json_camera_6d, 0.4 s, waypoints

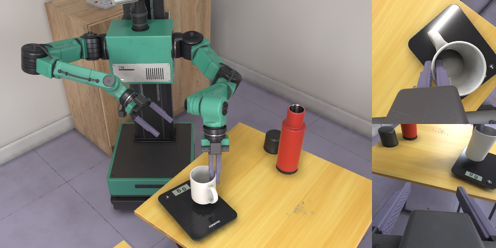R -82 8 1452, 77 63 -6, -49 54 -69, 80. L 88 169 1250, 2 95 31, -100 2 0, 7. Camera 1008, -2 -80 -60
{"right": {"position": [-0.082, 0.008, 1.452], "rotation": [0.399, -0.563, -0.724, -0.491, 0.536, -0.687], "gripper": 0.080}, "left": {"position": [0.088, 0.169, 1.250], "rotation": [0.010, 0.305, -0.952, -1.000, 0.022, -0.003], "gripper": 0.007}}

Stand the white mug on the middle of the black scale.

{"right": {"position": [-0.082, 0.007, 1.452], "rotation": [0.399, -0.563, -0.723, -0.489, 0.536, -0.688], "gripper": 0.080}, "left": {"position": [0.075, 0.201, 1.240], "rotation": [0.019, 0.294, -0.956, -0.999, 0.037, -0.008], "gripper": 0.000}}
